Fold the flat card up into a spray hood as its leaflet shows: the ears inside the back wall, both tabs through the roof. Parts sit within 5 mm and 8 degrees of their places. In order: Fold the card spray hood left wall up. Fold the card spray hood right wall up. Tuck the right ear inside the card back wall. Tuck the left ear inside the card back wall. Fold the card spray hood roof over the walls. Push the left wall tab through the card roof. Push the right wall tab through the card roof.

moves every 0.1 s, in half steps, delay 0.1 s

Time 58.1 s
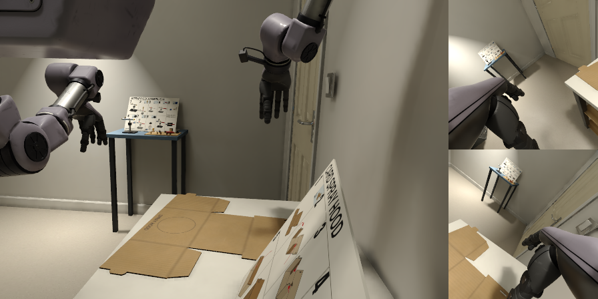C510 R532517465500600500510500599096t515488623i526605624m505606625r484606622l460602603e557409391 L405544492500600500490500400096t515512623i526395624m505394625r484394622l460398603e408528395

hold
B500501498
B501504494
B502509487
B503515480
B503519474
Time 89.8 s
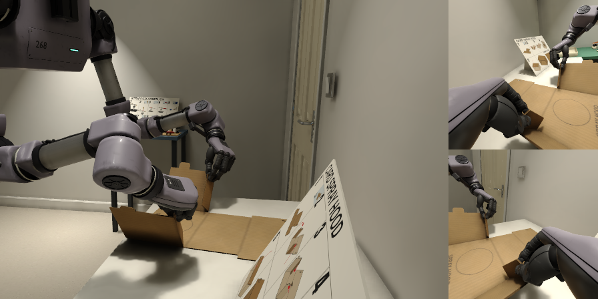C510 R478567418493586550592486536000t516539624i521553625m505549624r488543556l472540551e383537409 L495567490472587460435513575000t516461623i521447625m505451624r488457556l472460551e415537540

R508504499513548533500 L510506497502452536500
R508506497514548535500 L508506499502452536500
R510506497514548535500 L508504499502452536500
R510504497514550535500 L508504499502450536500
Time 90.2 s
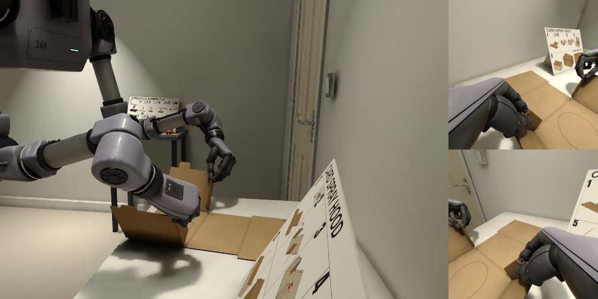C510 R480567418493579561600506503000t516539624i521553625m505549624r488543556l472540551e383538414 L497567489467580450413494548000t516461623i521448625m505451624r488457556l472460551e413538537

R508504497513550533500 L510504499504450536500
R508504495513548533500 L510504501504450536500
R508504495513546533500 L510504501503454534500
R506502497508530521500 L506502499502470522500
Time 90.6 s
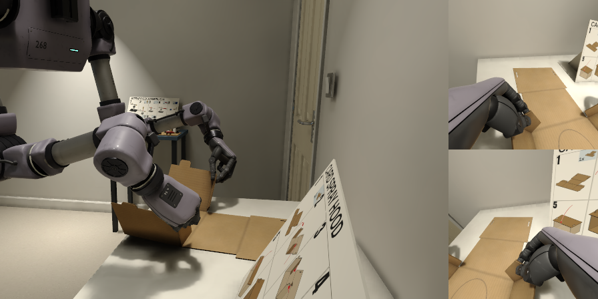C510 R482567417498572570591530472000t515539624i521553625m505550624r488543556l472540551e384538419 L499567489467573440406471516000t515461623i521448625m505450624r488457556l472460551e411538531

hold
L500502498
hold
L500500498498500502500t504464479i498523487m500513493
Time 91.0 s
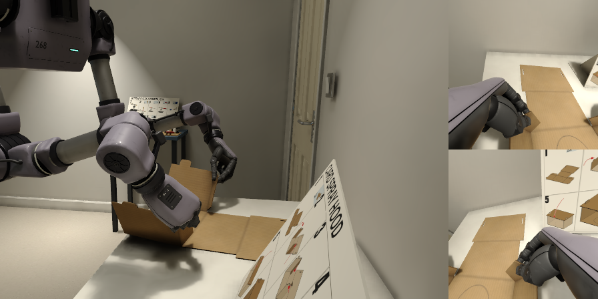C510 R482568417500570571586536464000t515539624i521552625m505550624r488543556l472540551e386538421 L500567489468572438407465507000t515461623i521448625m505450624r488457556l472460551e411538529

Rt502528486i499486493m500489494 L500500498t502473487i499517492m500509495
Rt500509497i500496498m500497498 Lt500492497i500505498m500503499
Rt500499500i500501500m500501500 Lt500501500i500499500m500499500
hold
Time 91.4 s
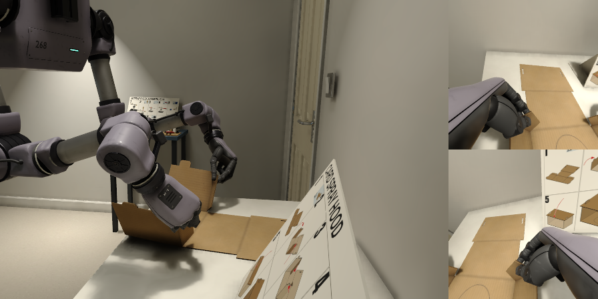C510 R483568417500570571586536464000t515538624i521554625m505551624r488543556l472540551e386538421 L500567489468571437407464507000t515463623i521447625m505450624r488457556l472460551e412538529

Li500499500m500499500
Rt500500499i500501499m500501500 Lt500500499m500499500
Rt500498499i500503499m500504500 Lt500502499i500497499m500496500
Rt500494500i501508500m500511501r500499503l500499503 Lt500506500i501490500m500489501r500501503l500501503
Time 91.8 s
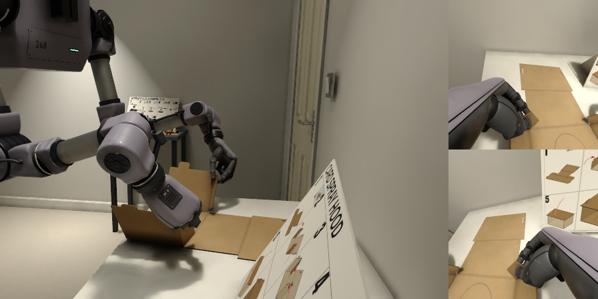C510 R483568417500570571586536464002t515536624i521555624m505552624r488543556l472540551e386538421 L500567489468571437407464508002t515465623i521446626m505448624r488457556l472460551e412538529

Rt500492501i501509501m500511501r500499505l500499504 Lt500508501i501489500m500489501r500502506l501502505
Rt500496501i500505501m500507501r500499505l500499504 Lt500504501i501494500m500493501r500503507l501502505
R500498496r500499505l500499505 L500498502i500499500r500502506l500501505
R501488488r500499505l500499504 L505488512t500499500
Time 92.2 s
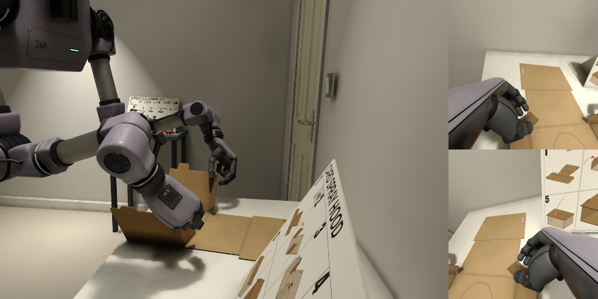C510 R483568417500570571586536464018t515530624i522563625m505563625r488541561l473539555e386538421 L500567489468571437407464508019t515471624i522436625m505437625r489460563l473463556e412538529

R500476480r500499504l500499503 L510476519r500500502l500500503
R502466480 L510466519
R501462486l500500501 L505462512r500500501
R499460494 L502460504
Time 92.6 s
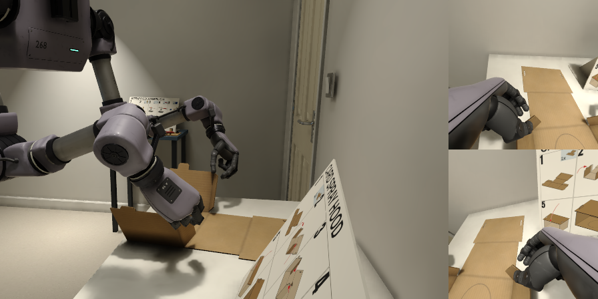C510 R483562414500570571586536464018t515530624i522563625m505563625r489540566l473538559e386538417 L501562492468571437407464507018t515470624i522436625m505437625r489460565l473463560e414538532

R500464498 L500462502
R500478500 L500478500
L500492500
hold
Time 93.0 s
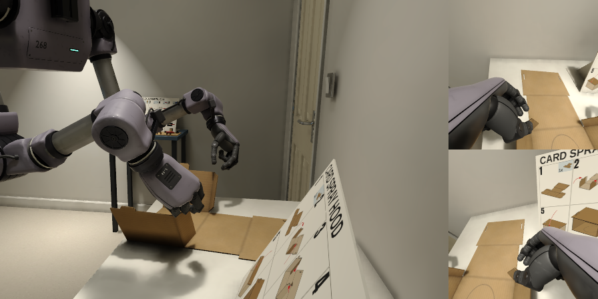C510 R483556413500570571586536464018t515530624i522563625m505563625r489540566l473538559e387537416 L501556492468571437407464507018t515470624i522436625m505437625r489460566l473463560e416537533

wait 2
Lt500505502i501493502m500504497
Lt499518503i502479503m500515484
Lt500532501i503467501m500519467
Lt500534497i503469497m500511461
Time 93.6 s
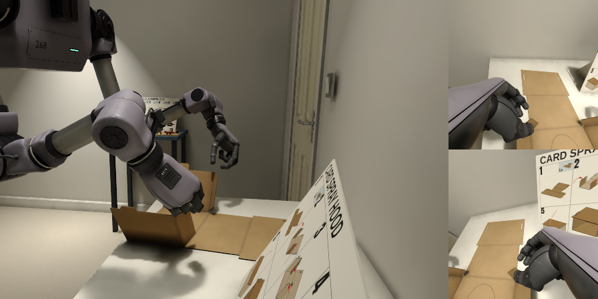C510 R483556413500570571586536464018t515530624i522563625m505563625r489540566l473538559e387537416 L501556492468571437407464507026t515477626i523427628m505444619r489460566l473463560e416537533

Lt501524496i502481496m500504472
Lm500501487
Lt500504499m500501494
Lm500500496
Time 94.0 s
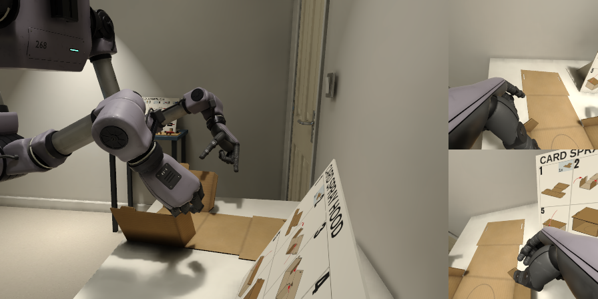C510 R483556413500570571586536464018t515530624i522563625m505563625r489540566l473538559e387537416 L501556492468571437407464507069t515511623i526398626m505457579r489460566l473463560e416537533

Lm500499497
B501501498
B505506488
B513516472
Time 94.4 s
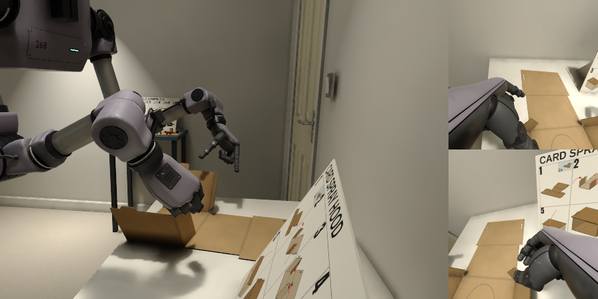C510 R482556413500570571586536464018t515530624i522563625m505563625r489540566l473538559e387537416 L502556492467571437407464508070t515512623i526397625m505456574r489460566l473463560e416537533

B522525454
B529532442
B531534438
B529532440
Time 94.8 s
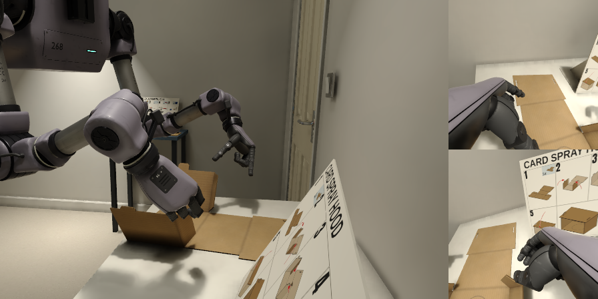C510 R484556406510570571580536453018t515530624i522563625m505563625r489540566l473538559e390537421 L514556482459571442409464520070t515512623i526397625m505456574r489460566l473463560e431537534

B523525453
B515516469
hold
hold
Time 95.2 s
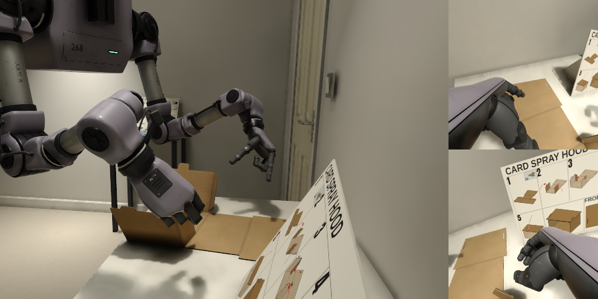C510 R485556401519570569574536443018t515530624i522563625m505563625r489540566l473538559e394537427 L524556472453571448412464531070t515512623i526397625m505456574r489460566l473463560e451537533

hold
hold
hold
hold
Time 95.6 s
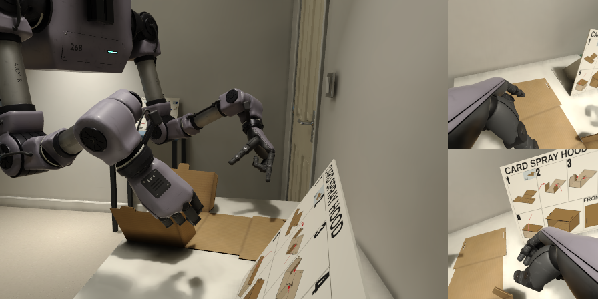C510 R485556401518570569574536444018t515530624i522563625m505563625r489540566l473538559e393537427 L523556472453571448412464531070t515512623i526397625m505456574r489460566l473463560e451537533

R487494509494486482500t500501500m500499500 L514506497504504496500i500501500
R474488521486472465500t500503500i500499500 L528512495507508491500t500496501i500504500
R464488524484466457500t501509498i500496499m500496499r500500499l500500499 L531514493509508489500t500493501i499506500
R464488526485464455500t500502500i500499500m500499500r500499500l500500501 L534514495509508489500t500490501i500506499
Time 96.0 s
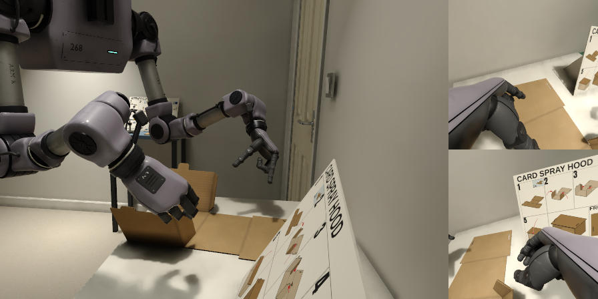C510 R482555403521571567585520452015t515532624i522562625m505562625r489540566l473538559e387538427 L527558472454574451412467533065t515510624i525403627m505456574r489460566l473463560e453536532

R464488524485464455500t500498500r500500501l500500501 L533514493509508487500t500490500i500506498
R466486523485464455500r500500501 L533514493509508487500t500490498i500506497
R466488525483464455500 L531516493509508489500t500490493i500508493
R466490525481462456500 L533514493509508489500t500490488i499509489
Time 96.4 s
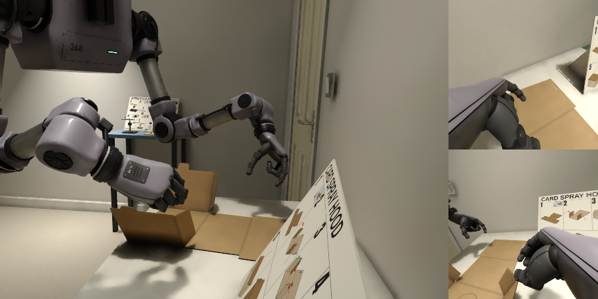C510 R475552408526572564596487475014t515532624i522561625m505561625r489540566l473538560e371537422 L534561470457580459411472537047t515496623i524412624m505456574r489460566l473463560e458535527

R467492527480464456500 L533514493509508487500t500490487i499509487
R469494529478464456500 L531514493509508487500t500490491i499509491
R471498531476466458500 L532516495509508489500t500494499i499506498m500500499r500500499l500500499
R473500533474466460500 L534516495509508489500t500501499i500499499m500500501r500499500l500499500
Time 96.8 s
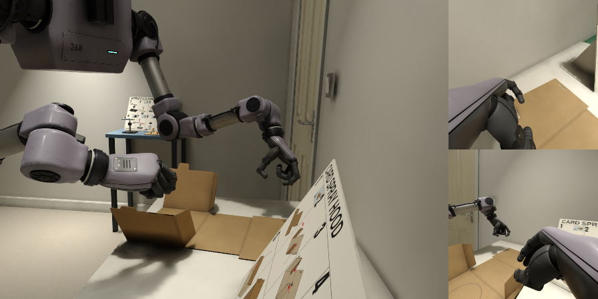C510 R469551414533573560590456504014t515532624i522562625m505561625r489540566l473538560e359534416 L541564469462586466412477541027t516483609i523425610m505456574r489460566l473463560e462532523

R475504533470468461500 L533516493509508487500t500500499i500501500m500500501r500500501l500499500
R477506534468468463500 L531516493509508487500t501494497i500505497m500500499r500500499
R478508536466470463500 L529516493509508489500t501485495i499514494m500500497r500500497l500500498
R480510536464472463500 L529518491509508489500t499500500i500499500m500501500r500500501l500501500
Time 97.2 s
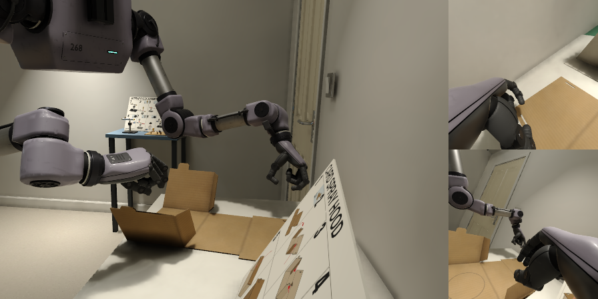C510 R464552421540576551571439535014t515532624i522562625m505561625r489540566l473538560e354532415 L548568468467591474413481545021t516479608i523429608m505456574r489460565l473462559e467530520

R478514538462472464500 L529520491509508489500t499505501m500500501r500500502
R480514540460474466500 L529520491509506489500
R482518540460476466500 L527520491509506489500i500498501
R482522540458476466500 L525522489509506489500
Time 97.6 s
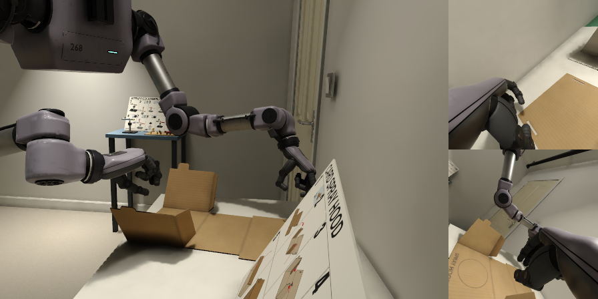C510 R460554428552577538545438564014t515532624i522562625m505561625r489540566l473538560e352533421 L554572466473594482414484549024t515480608i523426609m505456574r489460566l473463559e471526516

R482526540457478468500 L523526488509506489500
R484530542456478466500 L523526486509506489500
R482542546456480466500 L517530486509504491500
R482554546455482468500 L513532485509502493500
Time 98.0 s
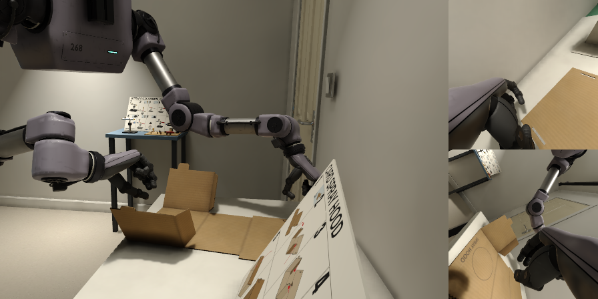C510 R457560436565572524520454586014t515532624i522562625m505561625r489540566l473538560e351535435 L559578464479597489415487552024t515481608i523426610m505456574r489460566l473463559e474523512

R482572544457486474500 L509534487507502493500
R486586542460492480500 L509532485507502493500
R488596539464498483500 L506534483508500495500
R489592535471500487500 L506530483508500495500
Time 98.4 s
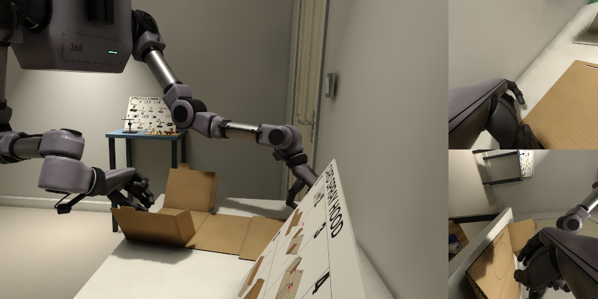C510 R454576445576564509506479598014t515532624i522562625m505561625r489540566l473538560e352534456 L561585461482598495416488552024t515481608i523426610m505456574r489460566l473463559e476520508

R494558519483500494500 L503520490
R497522506
hold
hold
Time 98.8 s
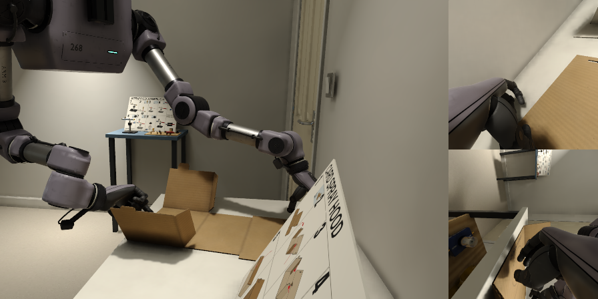C510 R453586448579561502506489599014t515532624i522562625m505561625r489540566l473538560e354532466 L562588459484599497415488552024t515481608i523426610m505456574r489460566l473463559e478517505

R500508500 L498510500
R502518500 L498522500
R500522498 L496528500
R500520498 L496526502
